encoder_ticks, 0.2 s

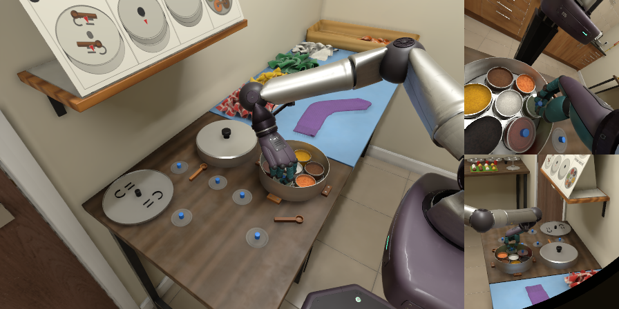R joints 54 86 76 90 -55 99 -124, 427 -64 896, -4 -2 -100, -92 38 3, 3, tips 15 37 124, 25 56 126, 6 55 124, -10 43 56, -22 42 51. Torso joints 748. Base. Camera 226 444 1465, 44 -60 -67, -82 -57 -3
2662,3029,2909,3067,1423,3172,641,3,15,37,124,25,56,126,6,55,124,-10,43,56,-22,42,51,748,0,0,2048

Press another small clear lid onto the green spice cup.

2663,3024,2912,3069,1429,3173,642,11,15,32,124,25,61,126,6,59,124,-10,43,55,-21,42,51,748,0,0,2048
